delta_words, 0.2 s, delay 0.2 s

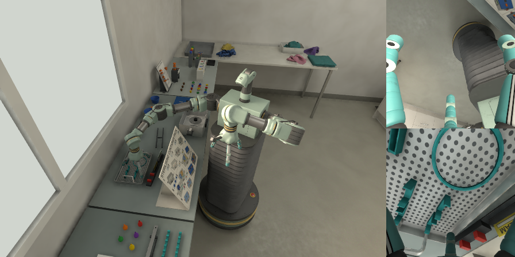R -344 1123 993, 0 100 0, 99 0 -10, 142, tips 0 -99 136, 86 49 135, -85 49 136. L 184 800 813, 0 100 0, -83 0 55, 142, tips 0 82 147, 71 -41 147, -71 -41 147. Base. Camera 1143, 1 63 78, 100 -2 0

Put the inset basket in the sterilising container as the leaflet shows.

R down 17t500500500i500500500m500500500 L right 1 B500500500
